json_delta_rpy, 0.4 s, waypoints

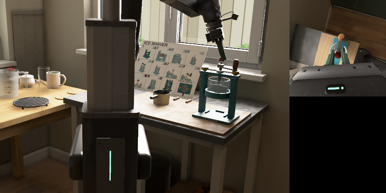R 282 -463 282, -11 -32 -94, -95 32 0, 20. Base. Camera -1136 -4 505, 96 -9 -27, -9 -100 3

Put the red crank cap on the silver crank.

{"arm": {"position": {"x": 0.6, "y": -0.3, "z": -9.8}, "grip": 0.00}}
